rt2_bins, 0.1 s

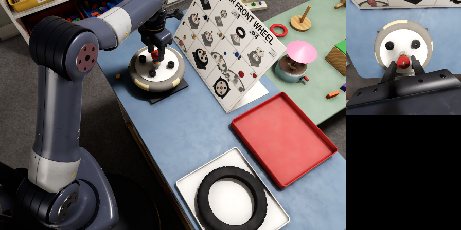R 518 297 139, -1 0 -100, 23 -97 0, 43. Base. Camera 249 -266 843, 24 41 -88, 86 -51 0

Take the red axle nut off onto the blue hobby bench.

0 128 128 128 127 128 84 156 128 128 128
